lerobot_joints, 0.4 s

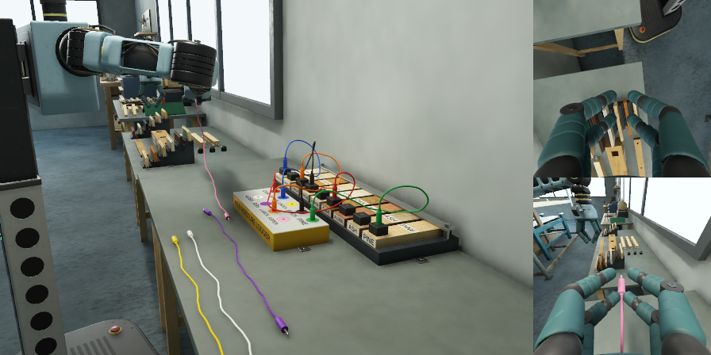R joints 79 59 -93 125 93 -11 75, 458 3 286, 35 89 -30, 93 -36 0, 14, tips 19 -15 131, 19 15 131, -19 8 130, -19 -10 130. L joints 70 74 -64 103 91 -98 3, 444 365 228, -4 -8 -100, -91 42 0, 14, tips 19 15 131, 19 -15 131, -19 -15 131, -19 15 131. Torso joints 739. Base. Camera -216 -1377 419, 55 79 -27, 82 -57 -2
{"right_j1.pos": 78.8, "right_j2.pos": 59.5, "right_j3.pos": -92.8, "right_j4.pos": 124.6, "right_j5.pos": 92.7, "right_j6.pos": -10.5, "right_j7.pos": 75.0, "right_grip.pos": 12, "right_thumb_x.pos": 18.6, "right_thumb_y.pos": -15.3, "right_thumb_z.pos": 130.9, "right_index_x.pos": 18.6, "right_index_y.pos": 14.8, "right_index_z.pos": 131.2, "right_middle_x.pos": -18.6, "right_middle_y.pos": 8.1, "right_middle_z.pos": 130.2, "right_ring_x.pos": -18.6, "right_ring_y.pos": -9.7, "right_ring_z.pos": 130.3, "left_j1.pos": 70.4, "left_j2.pos": 74.2, "left_j3.pos": -63.7, "left_j4.pos": 102.7, "left_j5.pos": 91.4, "left_j6.pos": -98.0, "left_j7.pos": 2.7, "left_grip.pos": 12, "left_thumb_x.pos": 18.6, "left_thumb_y.pos": 14.9, "left_thumb_z.pos": 131.5, "left_index_x.pos": 18.6, "left_index_y.pos": -14.9, "left_index_z.pos": 131.1, "left_middle_x.pos": -18.6, "left_middle_y.pos": -15.4, "left_middle_z.pos": 130.9, "left_ring_x.pos": -18.6, "left_ring_y.pos": 14.9, "left_ring_z.pos": 131.1, "t1.pos": 739.4, "forward.pos": 0.0, "left.pos": 0.0, "turn_left.pos": 0.0}

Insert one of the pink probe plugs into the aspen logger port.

{"right_j1.pos": 87.4, "right_j2.pos": 73.8, "right_j3.pos": -77.7, "right_j4.pos": 134.7, "right_j5.pos": 112.7, "right_j6.pos": -27.1, "right_j7.pos": 72.6, "right_grip.pos": 13, "right_thumb_x.pos": 18.6, "right_thumb_y.pos": -14.9, "right_thumb_z.pos": 131.6, "right_index_x.pos": 18.6, "right_index_y.pos": 15.0, "right_index_z.pos": 131.3, "right_middle_x.pos": -19.6, "right_middle_y.pos": -1.5, "right_middle_z.pos": 126.2, "right_ring_x.pos": -21.6, "right_ring_y.pos": 0.4, "right_ring_z.pos": 126.1, "left_j1.pos": 70.4, "left_j2.pos": 74.1, "left_j3.pos": -63.8, "left_j4.pos": 102.6, "left_j5.pos": 91.3, "left_j6.pos": -98.0, "left_j7.pos": 2.7, "left_grip.pos": 12, "left_thumb_x.pos": 18.6, "left_thumb_y.pos": 15.0, "left_thumb_z.pos": 131.5, "left_index_x.pos": 18.6, "left_index_y.pos": -15.4, "left_index_z.pos": 131.3, "left_middle_x.pos": -18.6, "left_middle_y.pos": -15.3, "left_middle_z.pos": 131.0, "left_ring_x.pos": -18.6, "left_ring_y.pos": 15.4, "left_ring_z.pos": 131.0, "t1.pos": 739.5, "forward.pos": 0.0, "left.pos": 0.0, "turn_left.pos": 0.0}
